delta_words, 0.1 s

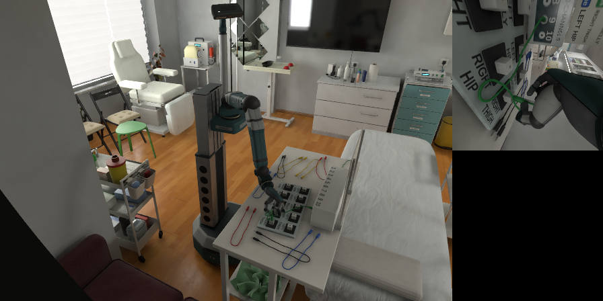R 203 999 1099, -34 61 -72, 90 -1 -43, 10, tips 18 29 107, 18 64 108, 6 44 65. Base. Camera 1915, -1 49 87, 100 3 0

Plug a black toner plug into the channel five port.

R right 8 up 42 away 16 ccw 1 close 1t499501500i500500500m500500506 B500500500
